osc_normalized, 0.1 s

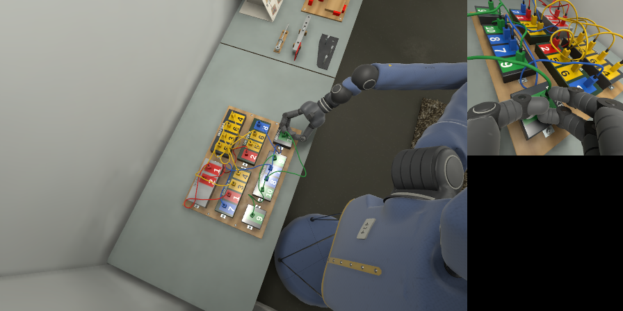R 458 -372 917, 53 59 -61, 82 -54 20, 0, tips 0 -6 155, 15 14 164, -15 0 156. Base. Camera 434 118 2005, 17 -28 -95, -92 -39 -5

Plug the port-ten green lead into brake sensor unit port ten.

[0.002, -0.001, -0.001, 0.000, 0.000, 0.000, 1.00, 0.000, 0.000, 0.000, 0.000, 0.000, 0.000, 0.000, 0.000, 0.000, 0.000, 0.000, 0.000]
